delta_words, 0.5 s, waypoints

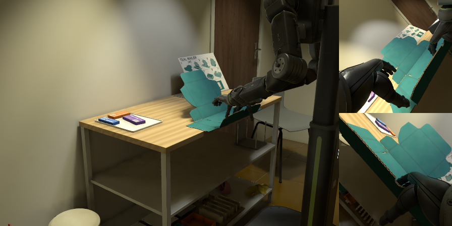R 387 529 1763, -7 100 4, -85 -8 53, 81, tips 13 -10 103, 18 89 104, 3 91 104, -11 90 102, -24 88 86. L 252 443 1606, -20 88 44, 35 48 -80, 72, tips 13 3 105, 18 -81 105, 4 -82 105, -10 -82 102, -24 -83 89. Base. Camera 1339, 0 27 96, 100 1 0

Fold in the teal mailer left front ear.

R right 1 down 6 tipnear 1 tipright 1t500500500i500500500m501498503r500500500l500499500 L right 15 down 47 away 17 tipaway 1 ccw 2t500500500i500500500m500500500r500500500l501500500 B500500500
